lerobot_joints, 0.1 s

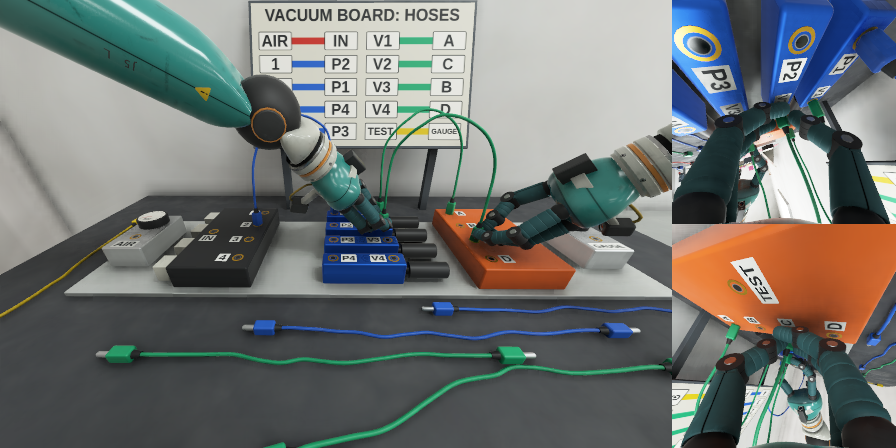R joints 72 79 -88 103 -67 19 32, 515 -231 66, 43 56 -70, -90 31 -30, 0, tips 0 -4 143, 12 -3 142, -12 16 147. L joints 95 35 -104 83 -100 15 80, 563 -69 62, 36 -61 -70, 93 14 35, 6, tips 0 14 144, 12 -2 142, -12 -16 146. Torso joints 484. Base. Head 0 29. Camera 199 0 247, 88 0 -48, 0 -100 0
{"right_j1.pos": 71.9, "right_j2.pos": 78.9, "right_j3.pos": -87.7, "right_j4.pos": 103.5, "right_j5.pos": -67.4, "right_j6.pos": 18.6, "right_j7.pos": 31.7, "right_grip.pos": 0, "right_thumb_x.pos": 0.0, "right_thumb_y.pos": -3.9, "right_thumb_z.pos": 143.4, "right_index_x.pos": 11.5, "right_index_y.pos": -3.3, "right_index_z.pos": 141.5, "right_middle_x.pos": -11.5, "right_middle_y.pos": 16.1, "right_middle_z.pos": 147.2, "left_j1.pos": 94.9, "left_j2.pos": 34.9, "left_j3.pos": -103.5, "left_j4.pos": 83.4, "left_j5.pos": -100.0, "left_j6.pos": 15.3, "left_j7.pos": 80.5, "left_grip.pos": 4, "left_thumb_x.pos": 0.0, "left_thumb_y.pos": 13.5, "left_thumb_z.pos": 144.5, "left_index_x.pos": 11.5, "left_index_y.pos": -1.8, "left_index_z.pos": 141.6, "left_middle_x.pos": -11.5, "left_middle_y.pos": -16.4, "left_middle_z.pos": 146.4, "t1.pos": 483.6, "forward.pos": 0.0, "left.pos": 0.0, "turn_left.pos": 0.0, "pan.pos": 0.1, "tilt.pos": 28.6}

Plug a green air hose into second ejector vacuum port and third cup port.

{"right_j1.pos": 71.8, "right_j2.pos": 78.8, "right_j3.pos": -87.6, "right_j4.pos": 103.2, "right_j5.pos": -67.3, "right_j6.pos": 18.6, "right_j7.pos": 31.5, "right_grip.pos": 0, "right_thumb_x.pos": 0.0, "right_thumb_y.pos": 21.1, "right_thumb_z.pos": 126.4, "right_index_x.pos": 11.5, "right_index_y.pos": -16.3, "right_index_z.pos": 133.6, "right_middle_x.pos": -11.5, "right_middle_y.pos": -16.8, "right_middle_z.pos": 129.3, "left_j1.pos": 94.8, "left_j2.pos": 34.8, "left_j3.pos": -103.6, "left_j4.pos": 83.2, "left_j5.pos": -99.7, "left_j6.pos": 15.2, "left_j7.pos": 80.2, "left_grip.pos": 10, "left_thumb_x.pos": 0.0, "left_thumb_y.pos": 14.6, "left_thumb_z.pos": 145.0, "left_index_x.pos": 11.5, "left_index_y.pos": -14.1, "left_index_z.pos": 146.1, "left_middle_x.pos": -11.5, "left_middle_y.pos": -15.1, "left_middle_z.pos": 146.4, "t1.pos": 483.6, "forward.pos": 0.0, "left.pos": 0.0, "turn_left.pos": 0.0, "pan.pos": 0.1, "tilt.pos": 28.6}
